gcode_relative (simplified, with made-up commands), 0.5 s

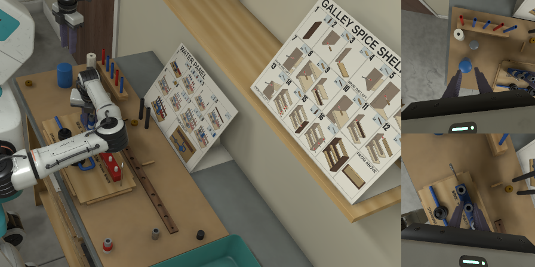R 433 113 87, 12 22 -97, 87 -49 0, 28. L 452 414 203, 0 0 -100, 30 -95 0, 40. Base. Camera -77 -1211 1452, 44 57 -69, 87 -48 15

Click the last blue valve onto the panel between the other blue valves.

T1 G91 G1 X-0.7 Y0.6 Z-0.1 A0.2 B0.0 C0.0 S40.4
